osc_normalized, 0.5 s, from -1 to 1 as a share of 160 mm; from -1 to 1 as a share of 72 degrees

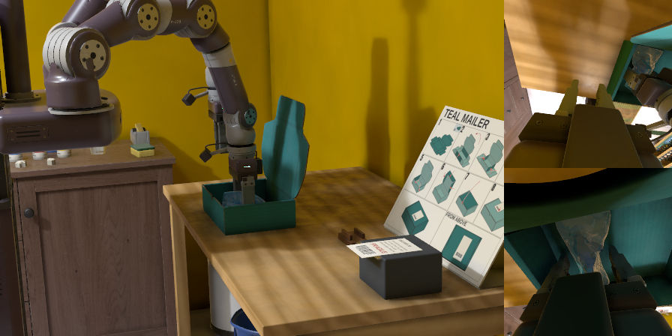R 443 40 799, 1 0 -100, 0 -100 0, 76. L 429 195 920, 0 1 -100, 1 -100 -1, 36. Base. Camera -12 -1885 1322, 24 95 -21, 97 -25 -4

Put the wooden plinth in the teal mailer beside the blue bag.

[0.001, -0.075, 0.510, 0.008, -0.002, 0.044, -0.61, 0.000, 0.000, 0.000, 0.000, 0.000, 0.000, 0.23, 0.000, 0.000, 0.000]
